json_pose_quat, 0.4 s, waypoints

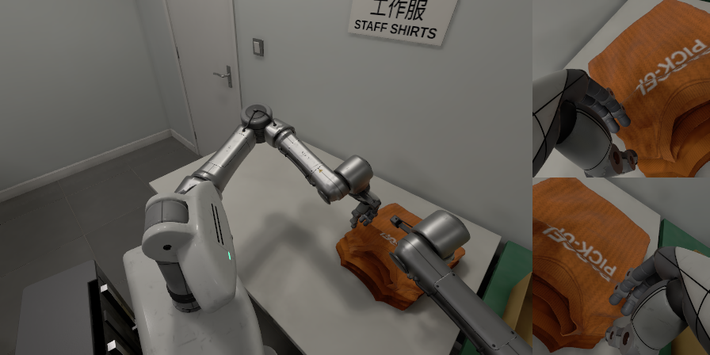R 585 -137 153, -19 1 -98, 98 0 -19, 25, tips 15 29 132, 27 72 137, 7 67 135, -12 69 131. L 590 64 150, -19 0 -98, -98 1 19, 30, tips 15 -28 133, 25 -74 135, 6 -75 135, -11 -76 132. Base. Camera 52 -257 792, 40 67 -63, 85 -53 -2
{"right": {"position": [0.585, -0.137, 0.153], "rotation": [0.068, -0.705, -0.703, 0.064], "gripper": 0.025, "thumb": [0.015, 0.029, 0.132], "index": [0.027, 0.072, 0.137], "middle": [0.007, 0.067, 0.135], "ring": [-0.012, 0.069, 0.131]}, "left": {"position": [0.590, 0.064, 0.150], "rotation": [0.067, 0.699, -0.708, -0.068], "gripper": 0.030, "thumb": [0.015, -0.028, 0.133], "index": [0.025, -0.074, 0.135], "middle": [0.006, -0.075, 0.135], "ring": [-0.011, -0.076, 0.132]}, "base": [0.000, 0.000, 0.000]}

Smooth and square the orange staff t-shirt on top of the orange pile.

{"right": {"position": [0.575, -0.136, 0.129], "rotation": [0.054, -0.706, -0.705, 0.053], "gripper": 0.031, "thumb": [0.015, 0.026, 0.133], "index": [0.025, 0.074, 0.136], "middle": [0.006, 0.073, 0.136], "ring": [-0.012, 0.073, 0.132]}, "left": {"position": [0.585, 0.064, 0.123], "rotation": [0.051, 0.701, -0.709, -0.054], "gripper": 0.034, "thumb": [0.015, -0.026, 0.134], "index": [0.025, -0.076, 0.135]}}
